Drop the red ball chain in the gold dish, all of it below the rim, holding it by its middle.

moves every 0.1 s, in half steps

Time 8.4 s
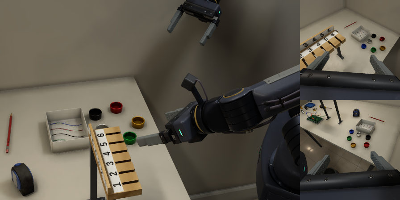C537 R539689578453560435421504561110e636620602 L515683462432561540554505584110e625614453

R502498499 L502498499500500500460
hold
hold
L502500501
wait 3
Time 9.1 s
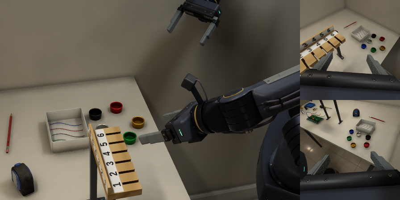C537 R539689578453560435421504561110e636620602 L515683462432561540554505584084e625614453

hold
hold
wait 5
L504498499
L506496498
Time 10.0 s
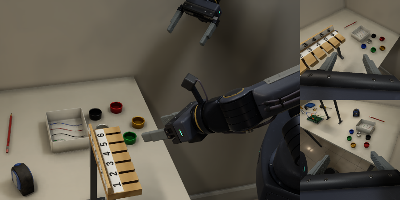C537 R539689578453560435421504561110e636620602 L516683462432561540554505584070e625614453

hold
hold
L501500504501500502460
L496500524503498503500
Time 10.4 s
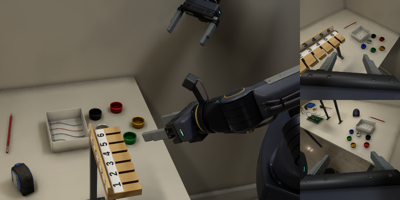C537 R539689578453560435421504561110e636620602 L516683463431560540554506584070e625614454

L491504548504496507500
L478508575505496511500
L468516592507496510500
L459524595506494507500
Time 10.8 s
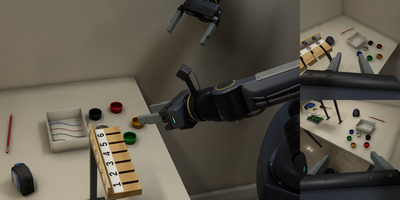C537 R539689578453560435421504561110e636620602 L510686479426554540551505586038e622614450

L456528585505494503500
L466522564
L479516537502498499500
L486508523500498500500
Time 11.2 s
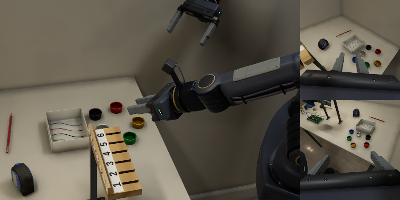C537 R539689578453560435421504561110e636620602 L503691491425554539548503587030e609615447

L485508519499498498500
L485508521499498498500
L485510521
L486510523500498500500
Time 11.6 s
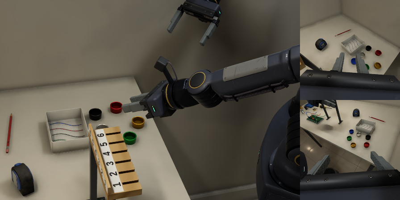C537 R539689578453560435421504561110e636620602 L499693496426555538548503588030e602615448

Re500500500 L484512523501498498500e465502510
L482518526501498496500e456492521
L475520530498498494500e447490534
L470530532496496493500
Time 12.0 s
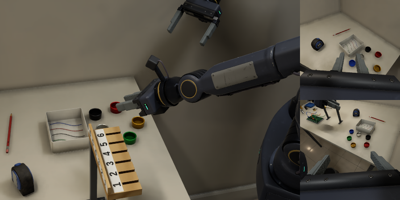C537 R539689578453560435421504561110e636620602 L495697501427558537546502589030e595615451

L472522533496498495500
L467526537497496490500
L451542547495494483500
L438558559491494476500e404528557
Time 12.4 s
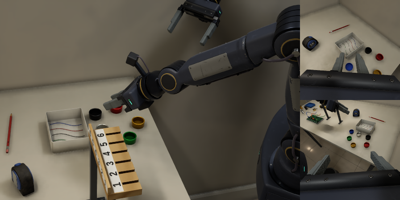C537 R539689578453560435421504561110e636620602 L485705511433566532544500590030e583616463

L437564555488494472500e396544536
L440564546487494470500
L447564540487494468500
L455562534487496468500e409572524
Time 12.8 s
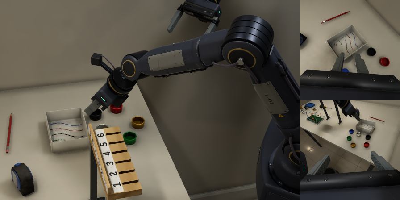C537 R539689578453560435421504561110e636619602 L472719521449583522540500592030e561628470

L463556525487496470500e419574515
L473548514489496476500e435566514
L484534509493498481500
L493522504495498489500
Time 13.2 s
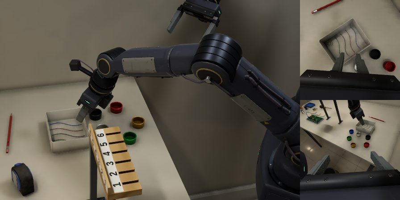C537 R539689578453560435421504561110e636620602 L467729524464592515538500593030e547641474

hold
L502500499500500500500
hold
hold
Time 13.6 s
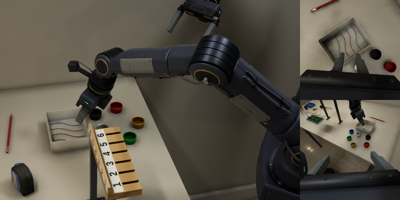C537 R539689578453560435421504561110e637620602 L467730524465592514538500593030e546642474

L479506508500500500483
L459516516
L448532521500502500500e457566516
L448540521
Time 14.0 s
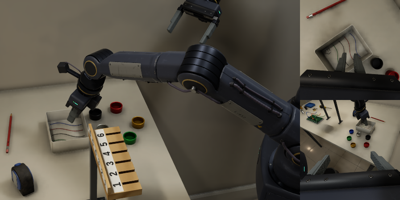C537 R539689578453560435421504561110e636620602 L458735528465593515538500592013e540650477

L458548514
L476548509
L489538505
L497524503
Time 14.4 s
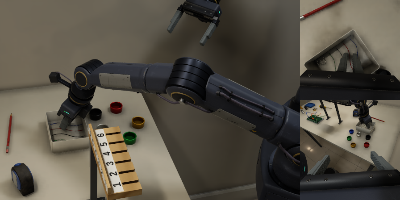C537 R539689578453560435421504561110e637619602 L453744530465593515538500592013e535661481

L500510500
L502502499
hold
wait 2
L502502499
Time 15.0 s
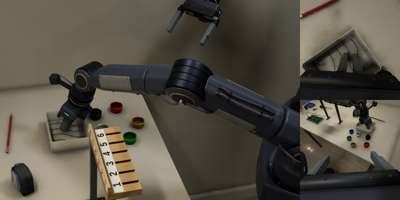C537 R539689578453560435421504561110e637619602 L453745530465592515538500592013e535662481

L502504499
L502506499
L502506499
L502498499
hold
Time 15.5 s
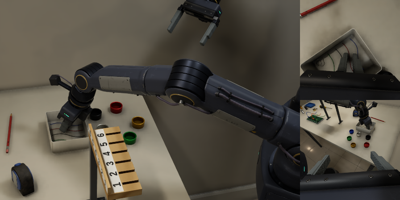C537 R539689578453560435421504561110e636619602 L453746530465592515538500592013e534662481

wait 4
L502498499500500500493
hold
hold
hold
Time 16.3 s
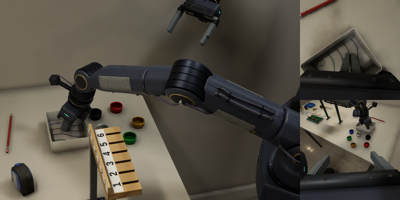C537 R539689578453560435421504561110e636620602 L453746530465592515538500592002e534663481

hold
L502490499
L502478499
L502460499
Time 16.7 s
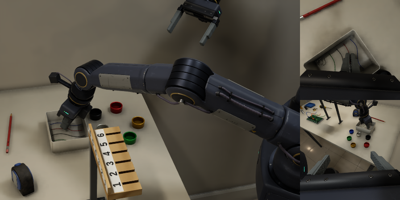C537 R539689578453560435421504561110e636619602 L453743530465592515538500592002e535662481

L504446501
L511432501500502500500
L520422503500504500500
L540422507500506500500
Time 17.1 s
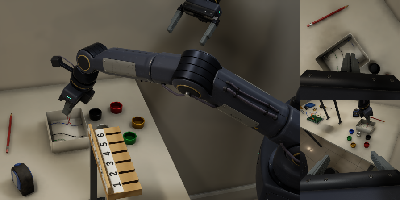C537 R539689578453560435421504561110e636619602 L455728531465592516540500592002e538655479

L565428515499510498500
L587448519497512497500
L600466521497512497500
L602488523499512496500e543446490
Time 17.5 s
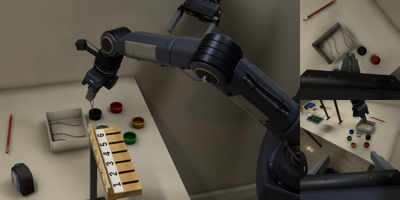C537 R539689578453560435421504561110e636620602 L474719535468593517548501588002e547641475

L605498524499512496500e541452492
L609510523499512496500e538462493
L604518520499512498500
L593524519499512498500
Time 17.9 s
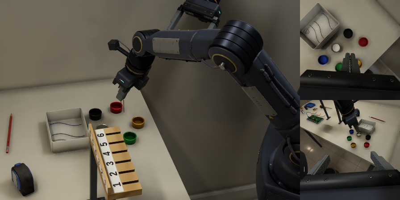C537 R539689578453560435421504561110e636620602 L496721540471594519555500583002e556632473

L578526517499510496500
L553526512499506496500
L533522505499504498500
L517514501
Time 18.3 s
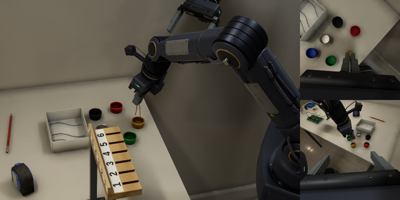C537 R539689578453560435421504561110e636620602 L506727542473594520559500581002e558630474

hold
L502500499
hold
hold
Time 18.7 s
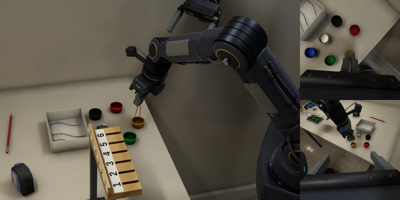C537 R539689578453560435421504561110e636620602 L506727542473594520559500581002e558630474

hold
hold
hold
hold
